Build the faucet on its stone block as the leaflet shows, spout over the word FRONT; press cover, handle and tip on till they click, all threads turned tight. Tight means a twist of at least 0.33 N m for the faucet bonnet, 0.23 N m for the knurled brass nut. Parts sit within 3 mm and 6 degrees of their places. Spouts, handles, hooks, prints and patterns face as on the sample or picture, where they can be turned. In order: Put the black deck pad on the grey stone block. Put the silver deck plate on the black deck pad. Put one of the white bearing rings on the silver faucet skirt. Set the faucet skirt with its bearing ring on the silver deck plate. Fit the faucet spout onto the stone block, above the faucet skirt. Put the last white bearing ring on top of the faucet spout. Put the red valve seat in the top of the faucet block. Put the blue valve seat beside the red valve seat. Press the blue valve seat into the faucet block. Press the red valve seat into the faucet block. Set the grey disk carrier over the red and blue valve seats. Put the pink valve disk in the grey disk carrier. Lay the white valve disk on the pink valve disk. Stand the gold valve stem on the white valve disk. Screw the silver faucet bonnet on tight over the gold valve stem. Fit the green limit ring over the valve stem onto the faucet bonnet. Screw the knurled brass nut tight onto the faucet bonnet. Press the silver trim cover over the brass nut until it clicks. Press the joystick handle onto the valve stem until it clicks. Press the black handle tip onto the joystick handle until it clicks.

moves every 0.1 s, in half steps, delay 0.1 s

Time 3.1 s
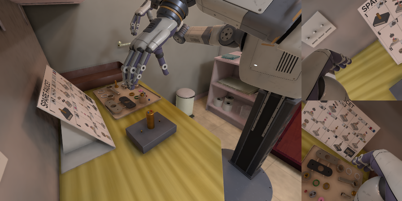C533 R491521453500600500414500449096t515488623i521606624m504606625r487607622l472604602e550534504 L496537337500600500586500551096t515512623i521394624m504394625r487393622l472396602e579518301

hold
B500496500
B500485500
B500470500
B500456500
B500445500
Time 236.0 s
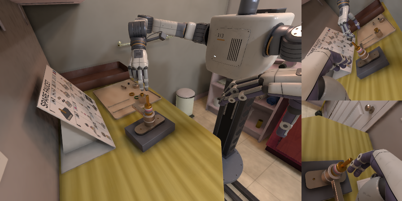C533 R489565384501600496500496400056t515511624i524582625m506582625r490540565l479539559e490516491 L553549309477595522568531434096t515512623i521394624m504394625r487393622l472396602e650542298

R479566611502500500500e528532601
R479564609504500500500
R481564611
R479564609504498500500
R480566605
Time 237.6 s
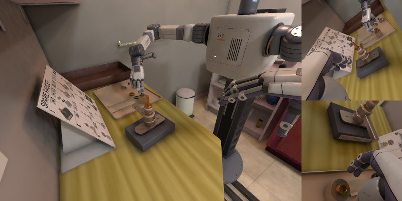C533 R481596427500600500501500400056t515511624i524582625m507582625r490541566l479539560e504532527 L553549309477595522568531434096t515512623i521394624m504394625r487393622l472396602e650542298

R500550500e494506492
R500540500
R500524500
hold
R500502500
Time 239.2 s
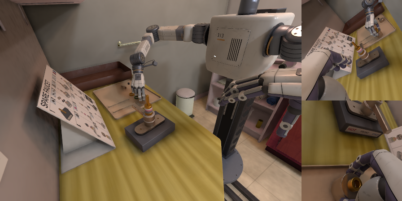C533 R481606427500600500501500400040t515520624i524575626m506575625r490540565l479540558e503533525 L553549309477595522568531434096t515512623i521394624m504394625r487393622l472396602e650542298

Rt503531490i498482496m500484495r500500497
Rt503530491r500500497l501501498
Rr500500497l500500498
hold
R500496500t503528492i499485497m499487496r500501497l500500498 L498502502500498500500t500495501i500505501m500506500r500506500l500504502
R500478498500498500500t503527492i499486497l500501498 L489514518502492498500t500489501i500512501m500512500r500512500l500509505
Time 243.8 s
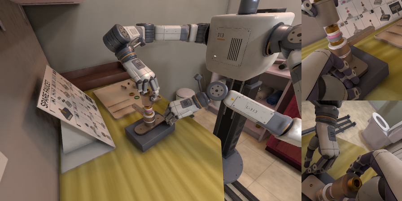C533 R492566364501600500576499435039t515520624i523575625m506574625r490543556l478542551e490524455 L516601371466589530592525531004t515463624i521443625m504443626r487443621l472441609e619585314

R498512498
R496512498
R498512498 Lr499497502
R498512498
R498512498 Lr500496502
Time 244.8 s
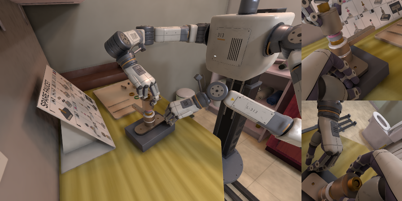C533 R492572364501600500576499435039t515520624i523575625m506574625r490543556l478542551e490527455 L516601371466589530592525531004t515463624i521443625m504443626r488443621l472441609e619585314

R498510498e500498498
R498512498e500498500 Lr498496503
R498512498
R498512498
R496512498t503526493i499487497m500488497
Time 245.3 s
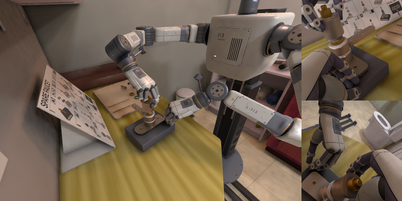C533 R493574364501600500576499435039t514520624i523574625m506574625r490543556l478542551e490527455 L516601371466589530592525531004t515463624i521443625m504443626r487443622l472441609e619585314

R496512498
R498512498
R498512498
R498510498
Rt503525493
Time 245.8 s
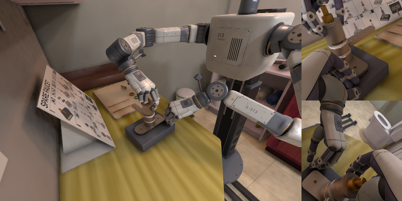C533 R492577363501600500576499435039t514520624i524574625m506575625r490543556l478542551e490529455 L516601371466589530592525531004t515463624i521443625m504443626r487443622l472441609e619585314

hold
Lr499496502
hold
R498502498500506500500
R498504498500544500500t503526493i498486497
R498504498500584502500e489462571
R498502500500600500500e493434570 Le504500500
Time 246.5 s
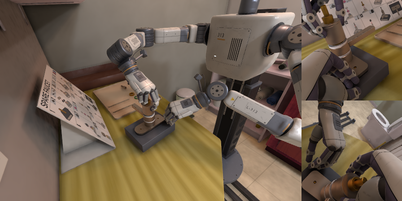C533 R492577363501600500570500429039t514520624i524574625m506574625r490543556l478542551e489528457 L516601371466589530592525531004t515463624i521443625m504443626r487443621l472441609e619585314

R498504500500594500500
R498504498500588498500e511410526
R498504498498582500500
R498502498500576500500
R498504498500574500500
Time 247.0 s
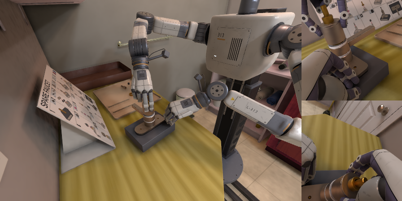C533 R493577363500600499502499400039t514520624i524574625m506575625r490543556l478542551e490510467 L516601371466589530592525531004t515463624i521443625m504443626r487442622l472441609e619584314

R498504498500578498500t505526493e515466477
R498504498500584498500e501510478
R498504498500590498500
R498504498500602500500
R498504498502614500500
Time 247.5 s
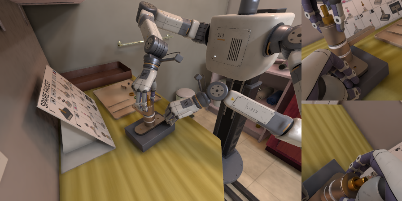C533 R493577363500600499435499424039t515520624i524575625m506575625r490543556l478542551e494502459 L516601371466589530592525531004t515463624i521443625m504443626r487443621l472441609e619585314

R498504496502622500500e536490396
R498504496500624500500
R498502496500622500500e546506394
R498504496502624500500
R498502496502622500500e536550410
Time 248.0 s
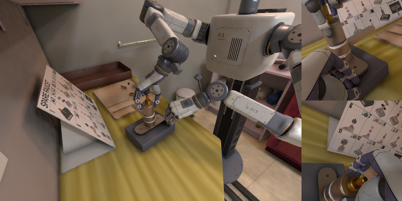C533 R493578363499600498400499501039t516520624i524575625m506574625r490543556l478542551e501502440 L516601371466589530592525531004t515463624i521443625m504443626r487442621l472441609e619584314

R498502494500622500500e521590425
R496502496500622498500e519604433
R496504498500624496500e535570432
R498506500502622498500e557520430
R498504500502612498500e565492433
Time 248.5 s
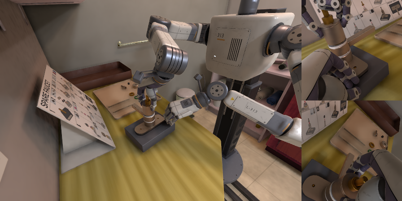C533 R493578363499600500446500584039t514520624i524574625m506574625r490543556l478542551e508518422 L516601371466589530592525531004t515463624i521443625m504443626r487442621l472441609e619585314

R498502498500574498500
Lr500497503
R496502498500508498500
hold
hold
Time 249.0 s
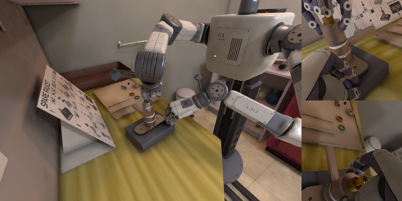C533 R493578363499600501495499600039t515520624i524574625m506574625r490543556l478542551e517517413 L516601371466589530592525531004t515463624i521443625m504443626r488443622l472441609e619584314

Rt503525493m500488496 Lr499496502
R498504498500492498500t501512498i499493499m500494498 Lr498497502
R498504498500480498500t500499500i500501500m500501500
R498504500500450498500t500498500i500502500m500502500e475486527
R498504498500420500500t500496500i500504500m500504500e456494546 Lr499496502
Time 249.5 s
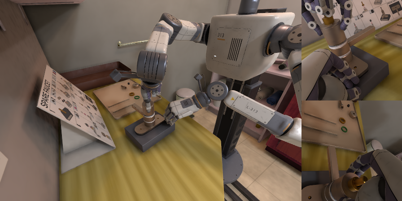C533 R493578363499600501482499598043t516518624i524576625m506576625r490543556l478542551e515516415 L516600371466589530592525531004t515463624i521443625m504443626r487443622l472441609e619585314

R496504498500394500500t499494500i500505500m500505500r500498502l500499502e439508563
R496502498498384498500i500502500m500503500r500499504e433516575
R496500498498378498500t500498500r500498507l501498505e435508583 Lr499496502
R498500498498376500500t500501500l500499503
R498500498500374500500r500500504l501498503
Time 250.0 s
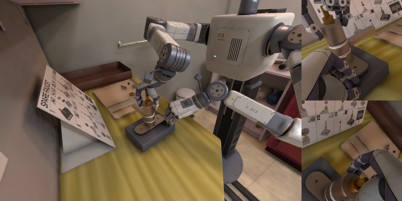C533 R492578363500600499415501552052t515513624i524580625m506580625r490541561l478540555e503518428 L516601371466589530592525531004t515463624i521443625m504443626r488443622l472441609e619585314

R500502500500376500500r500500502l501499503e454478600
R500504500500378500500r500500502l501499503
R498504500500376500500e462494608
R498504500500376500500r500500502l500500501
R498502500500378498500r500499501l500500501
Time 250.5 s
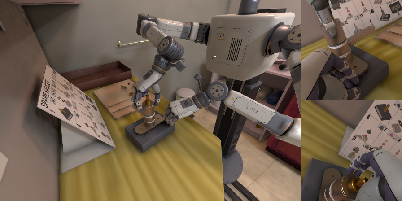C533 R493578363500600500411500454051t515514624i524579625m506580625r490541565l479539559e493514451 L516601371466589530592525531004t515463624i521443625m504443626r488443622l472441609e619585314

R498504498500388498500e481520579
R496504498498400498500
R496504498498406498500
R494504498500410498500
R494502496500414498500 Lr498497502
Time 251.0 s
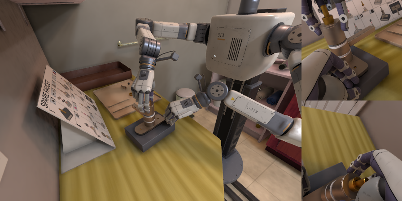C533 R493578363501600500478500402051t515514624i524579625m506580625r490540566l479539559e488519468 L516601371466589530592525531004t515463624i521443625m504443626r488442622l472441609e619584314

R496504496500412500500
R498504498500406500500
R498504498500402500500
R498502498500392500500
R498502498498382500500 Lr499496502
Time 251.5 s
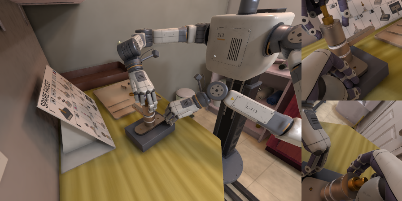C533 R493578363501600500550500413051t515514624i524579625m506580625r490540566l479539559e488531464 L516601371466589530592525531004t515463624i521443625m504443626r487443621l472441609e619584314

R498502496498376500500
R498502498500380500500e545494368 Lr500496502
R500502498500416500500
R498500498502460500500
hold
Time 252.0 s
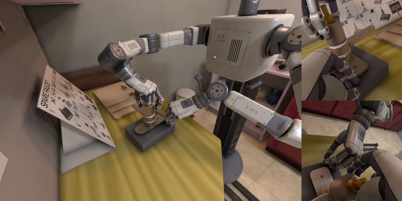C533 R493578363501600499598498481051t515514624i524579625m506580625r490540566l479539559e496534439 L516601371466589531592525531004t515463624i521443625m504443626r488442621l472441609e619585314

hold
R498504498500500502500 Lr499497503
hold
R498502498
hold
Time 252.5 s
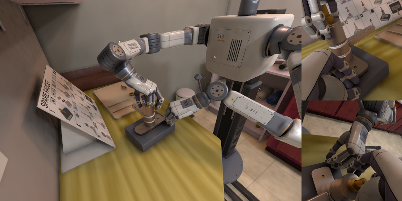C533 R493578363500600500599499483051t515514624i524579625m506580625r490540566l479539559e496534438 L516601371466589530592525531004t515463624i521443625m504443626r488442622l472441609e619585314

Lr498497502
hold
R496504498
hold
R496504498
Lr499497502
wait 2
R498500498t500511500i500489500m500489500
R500500496t500506500i500497500m500497500
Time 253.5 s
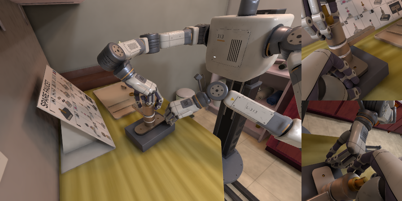C533 R493578363500600500599500483050t515514624i524579625m506579625r490540566l479539559e496534438 L516601371466589530592525531004t515463624i521443625m504443626r487442622l472441609e619585314

Rt501519496i499491498m500491497r500501498l500501498
R500500496502508500500t503534489i498485496m500486494r500500497l501500497 Lr500497502
R498500498502544500500t504542484i498480495m500481493r500500497l501500497
R500500496500586500500r500500497l501501497e460502594
R500500498498614500500t504542483i498478494m499480493r500500497l501500498
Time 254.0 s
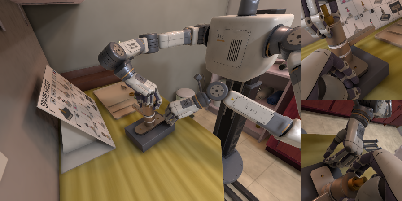C533 R492578363500600501591501459039t516520624i524574625m507574624r490540562l479539556e493535445 L516601371466589530592525531004t515463624i521443625m504443626r488443621l472441609e619585314

R500500498498620500500r500500497l500500498 Lr499497502
R500500496500612500500i497479494r500500497l500500498e478474597
R500500496500608500500t504540485i497480495m499481494l500500498e489444575 Le504504502
R498500496498598500500t503538486i497481495r500501497l500501498
R498500496498592498500t503536487i498482496m500483495e503428530 Lr498497502
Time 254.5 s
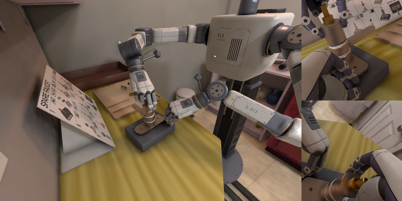C533 R493578363499600501531501405038t515520624i524573625m506574625r490540559l479539553e488529464 L516601371466589530592525531004t515463624i521443625m504443626r488443621l472441609e619585314

R498500494498588498500t503534488i498484496m500484495
R498500496500588498500t503532489m500485495r499501499l500501499e510444492
R498500496500588500500t503531490i498485497m499485496e507474480
R496500496500590500500r500501499l500501499 Lr499497503
R496500496500600500500r500502499
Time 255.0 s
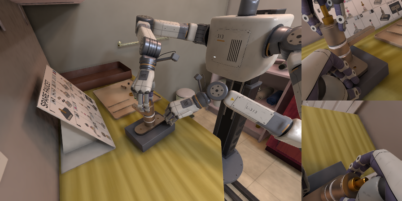C533 R493578363500600500461500408039t514520624i524573625m506574625r490542556l478541551e489516467 L516601371466589530592525531004t515463624i521443625m504443626r487442621l472441609e619585314

R496502496502612500500
R496500496502622500500e526480405
R496500496502622500500 Lr500497502
R494500496502624500500e540494392
R496500498502624500500
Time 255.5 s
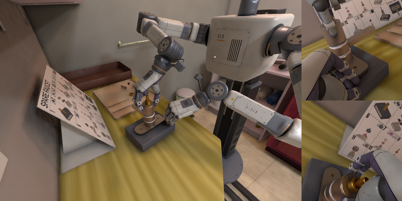C533 R493578363501600499403500474039t514520624i524573625m505574625r490543556l478542551e493513451 L516600371466589530592525531004t515463624i521443625m504443626r488443622l472441609e619585314

R496500498502624500500
R496500498502624500500
R496500500502624498500
R498500500502624498500t505531491i498486497m500486496e549532422 Lr499497501
R498502500504622498500e561506423 Lr498497501
